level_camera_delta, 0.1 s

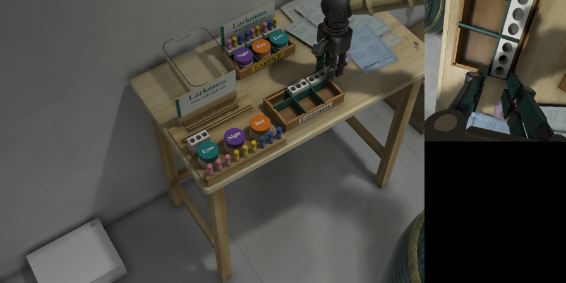R 244 1262 1135, 0 100 -1, -50 0 87, 33. Camera 1324, -5 81 58, 100 6 0

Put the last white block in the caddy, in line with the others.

R499495499500500500507
